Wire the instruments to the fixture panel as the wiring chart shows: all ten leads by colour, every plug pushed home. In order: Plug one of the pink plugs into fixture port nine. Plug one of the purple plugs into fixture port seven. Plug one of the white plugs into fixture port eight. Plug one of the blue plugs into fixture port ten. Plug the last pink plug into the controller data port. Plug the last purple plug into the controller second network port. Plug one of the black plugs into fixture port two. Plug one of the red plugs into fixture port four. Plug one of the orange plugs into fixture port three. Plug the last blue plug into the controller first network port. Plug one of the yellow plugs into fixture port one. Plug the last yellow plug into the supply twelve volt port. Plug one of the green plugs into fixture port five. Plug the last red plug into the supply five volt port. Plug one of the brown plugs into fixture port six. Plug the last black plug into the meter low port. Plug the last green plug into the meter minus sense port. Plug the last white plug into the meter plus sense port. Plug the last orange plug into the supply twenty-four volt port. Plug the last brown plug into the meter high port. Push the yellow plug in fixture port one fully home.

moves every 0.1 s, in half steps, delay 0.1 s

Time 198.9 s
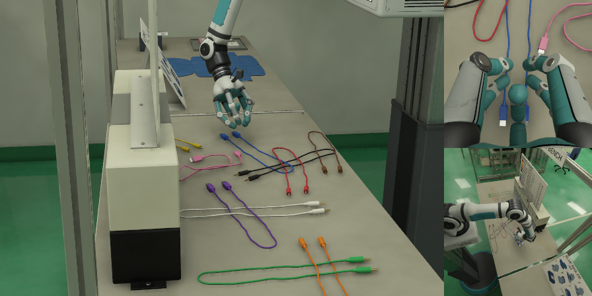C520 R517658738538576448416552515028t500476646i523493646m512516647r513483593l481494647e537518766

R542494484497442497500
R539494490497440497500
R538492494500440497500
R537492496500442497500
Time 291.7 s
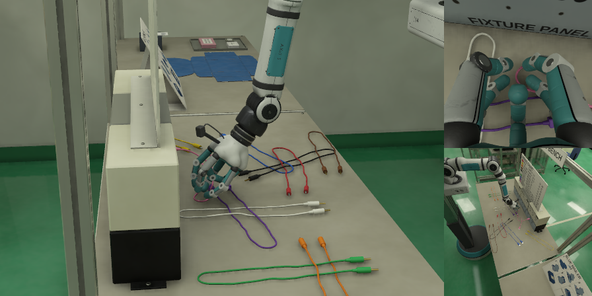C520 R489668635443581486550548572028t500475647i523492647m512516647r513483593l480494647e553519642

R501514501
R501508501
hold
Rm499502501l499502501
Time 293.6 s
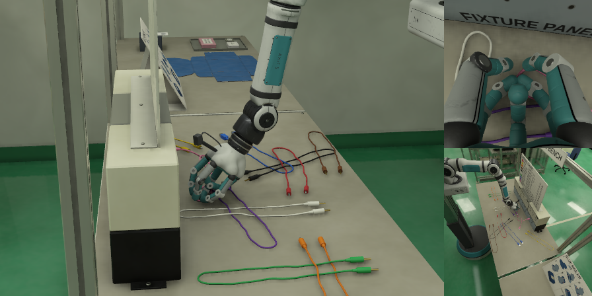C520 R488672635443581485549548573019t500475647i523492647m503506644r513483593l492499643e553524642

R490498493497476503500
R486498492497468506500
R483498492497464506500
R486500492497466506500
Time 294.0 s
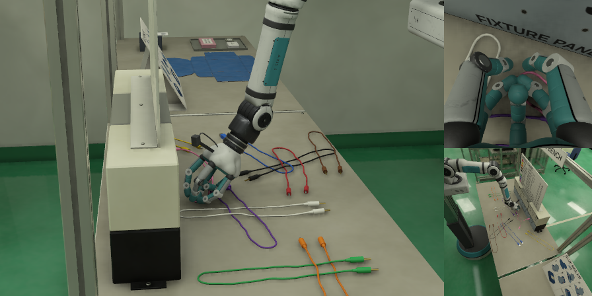C520 R485672632445578471528550582019t500475647i523492647m502506643r513483593l492499643e553527646

R490498493496472504500
R493498496497480503500
R497498497499490501500
hold
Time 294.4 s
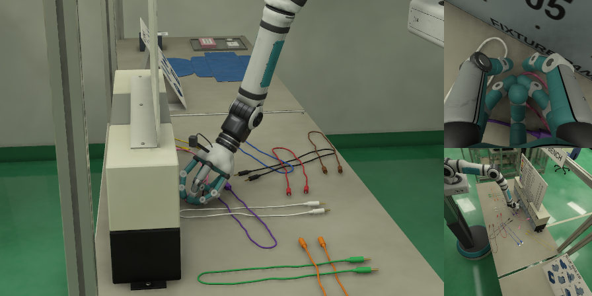C520 R483672631449577461514552584019t500475647i523492647m502506643r513483593l492499643e554530649

hold
Rl502501499
Rm506507503l497499502
Rm506506502l491496503
Rm506506502l490496503
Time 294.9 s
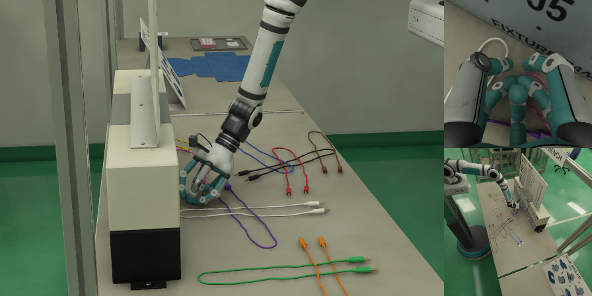C520 R483672631449577461514552584020t500475647i523492647m503507644r513483593l491499643e554530649

Rm506506501l491496503
Rm506506501l489495504
Rm506506501l488495504
Rm507509502l487496504
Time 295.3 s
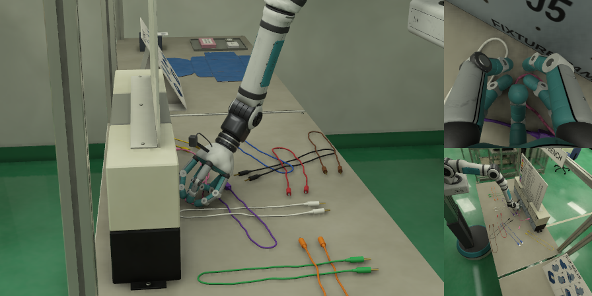C520 R483672631448576461514552584027t500475647i523492647m512514645r513483593l483493646e554530649

Rm506509504l486498505
Rm502508504l487501505
Rm497503502l490504504
Rm493499501l493506503
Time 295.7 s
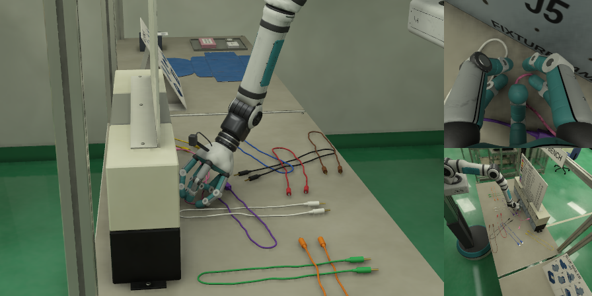C520 R482671631448576461514552584031t500475647i523492647m515519647r513483593l478491648e554529649

Rm491497500l496508502
Rl499510500
Rm491496498l501511498
R504502501
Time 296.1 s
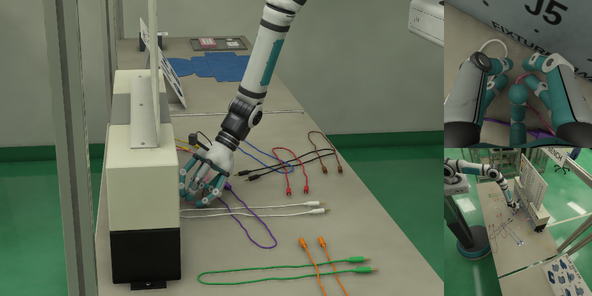C520 R483671631448576461514553584027t500475647i523492647m510516648r513483593l479492648e554529649

R506494503
R509484505m507503500l500498499
R513474509l500492500
R516466512l501492500
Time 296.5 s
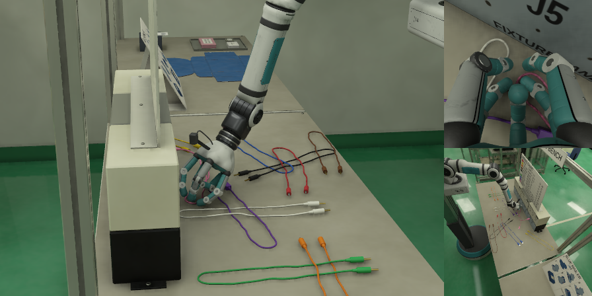C520 R484670631449577461514552584024t500475647i523492647m505514646r513483593l480499646e554528649

R522466515l500498500
R519472512l500502500
R513480509
R509490505
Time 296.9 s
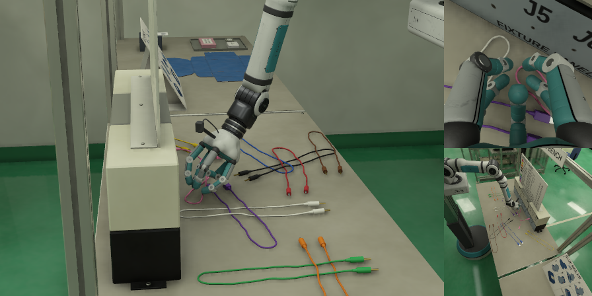C520 R487663634448577461514552584028t500475647i523492647m512516646r513483593l481493646e555519652

hold
R503498500
hold
R503498500500498500500
R504498501501492501500
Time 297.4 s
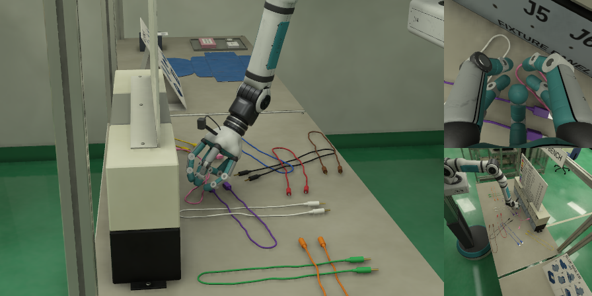C520 R488662635449577461514552584028t500475647i523492647m512517646r513483593l481494646e555519652

R507496504506486503500
R514496505510474504500
R519494506513462504500
R520492508514452505500
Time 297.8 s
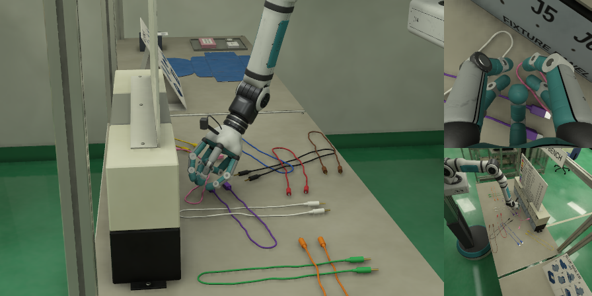C520 R489662635452577459504549587028t500475647i523492647m512517646r513483593l481494646e555518653

R523492508517446508500
R524492509517442508500
R524492509517442508500
R524492509517442508500
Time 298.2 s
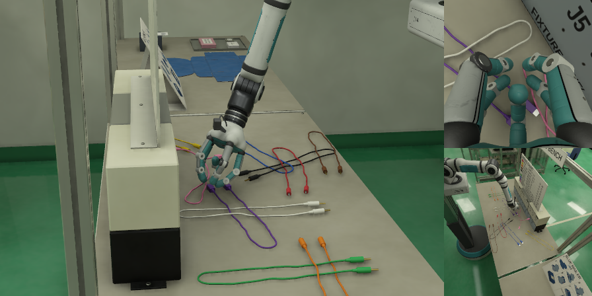C520 R495661637467581452461535585028t500475647i523492647m512517646r513483593l481494646e556517657

R523492508517442508500
R522492509516442506500
R520492508514442508500
R520492508514442508500
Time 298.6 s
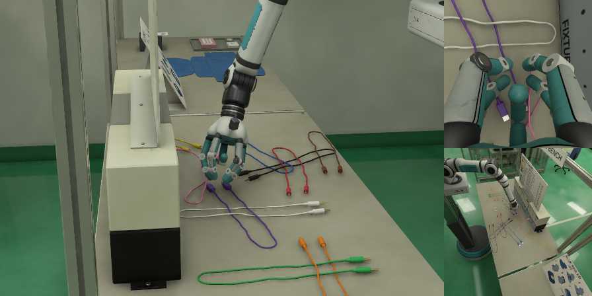C520 R500659639484586451426522564028t500475647i523492647m512517646r513483593l481494646e556515657

R519492506514440508500
R516492506514440508500
R516492506514442508500
R514492505513442507500
